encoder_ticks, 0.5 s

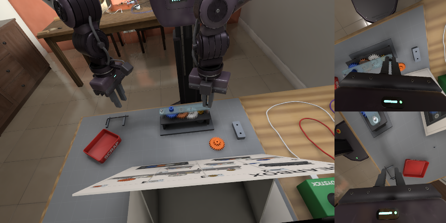R joints 113 55 -118 113 -77 8 74, 439 -255 151, 0 0 -100, 95 -31 0, 24. L joints 106 17 -115 102 -67 10 -28, 442 41 112, 0 0 -100, 37 93 0, 7. Torso joints 730. Base. Camera 831 -26 523, -66 -13 -74, -4 99 -14
3337,2678,708,3338,1172,2144,2887,24,3249,2246,741,3208,1282,2162,1726,7,730,0,0,2048

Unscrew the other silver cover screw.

3338,2677,709,3337,1171,2145,2888,24,3221,2260,775,3202,1251,2146,2431,0,729,0,0,2048
